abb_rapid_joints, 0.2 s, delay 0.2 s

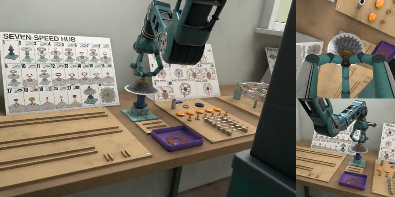R joints 20 27 86 7 -73 171, 564 -165 151, 1 0 -100, -98 18 -1, 20, tips 0 -18 136, 16 9 135, -16 9 135. Torso joints 776. Base. Camera -198 317 367, 79 -53 -32, -52 -84 11
MoveAbsJ [20.2,26.6,86.2,6.7,-72.6,170.6], vmax, fine, tool0;
g_MoveTo 19.7;
Set_thumb [0.0,-18.0,136.0];
Set_index [15.9,9.2,135.5];
Set_middle [-15.8,9.1,135.5];
Set_torso [776.3];
Set_base [0.0,0.0,0.0];

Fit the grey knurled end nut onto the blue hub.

MoveAbsJ [20.0,27.1,85.5,6.5,-72.9,170.8], vmax, fine, tool0;
g_MoveTo 26.1;
Set_thumb [0.0,-21.8,135.0];
Set_index [19.3,11.0,135.0];
Set_middle [-18.3,10.4,134.8];
